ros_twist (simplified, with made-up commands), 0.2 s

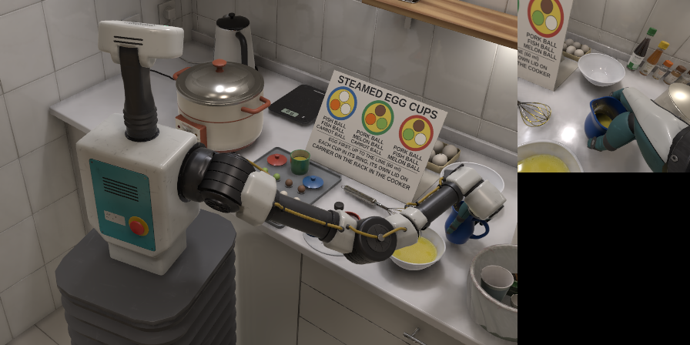R 501 -607 74, 10 35 -93, 96 -27 0, 63, tips 18 5 126, 22 82 126, 4 85 126, -13 79 122, -27 88 110. Base. Camera -969 -711 1236, 73 34 -59, 42 -91 0

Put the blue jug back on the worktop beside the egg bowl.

twist: {linear: {x: 0.003, y: -0.002, z: -0.057}, angular: {x: 0.04, y: -0.01, z: 0.01}}
gripper: {position: 0.049}
thumb: {thumb_x: 0.000, thumb_y: 0.000, thumb_z: 0.000}
index: {index_x: 0.000, index_y: 0.000, index_z: 0.000}
middle: {middle_x: 0.000, middle_y: 0.000, middle_z: 0.000}
ring: {ring_x: 0.000, ring_y: 0.000, ring_z: 0.000}
little: {little_x: 0.000, little_y: 0.000, little_z: 0.000}
cmd_vel: {linear: {x: 0.000, y: 0.000}, angular: {z: 0.00}}
